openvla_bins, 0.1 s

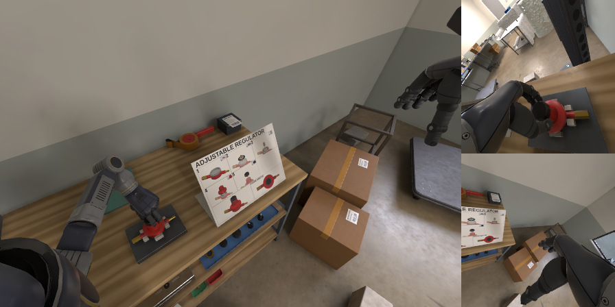R 344 -65 358, 0 72 70, 21 -68 70, 96, tips 15 -12 123, 21 106 124, 4 106 125, -13 107 122, -28 104 102. L -301 241 714, 0 72 69, -87 -34 36, 40, tips 24 -20 124, 23 -76 126, 4 -73 126, -10 -43 56, -22 -42 51. Base. Head 12 44. Camera 780, 0 -72 -70

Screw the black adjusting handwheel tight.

128 128 128 128 128 128 255 128 128 128 128 128 128 128 128 128 128 128 128 128 128 128 128 128 128 128 128 128 178 126 131 128 128 123 128 129 123 128 128 128 130 128 129 129 128 128 128 128 128
